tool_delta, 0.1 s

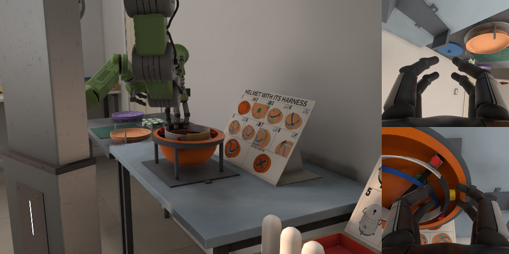R -57 322 1493, -1 100 0, -41 -1 91, 44, tips 18 -30 147, 18 29 146, -18 29 146, -18 -30 146. L -185 258 1718, 34 64 69, -94 16 31, 25, tips 18 20 147, 18 -21 147, -18 -21 147, -18 21 146. Base. Camera 1293, 0 22 98, 100 2 0

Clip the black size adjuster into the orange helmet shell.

R499499490500500500502t500500499i500502501m500503501r500500500 L500500500500500500501i500500500m500499500r500500500 B500500500
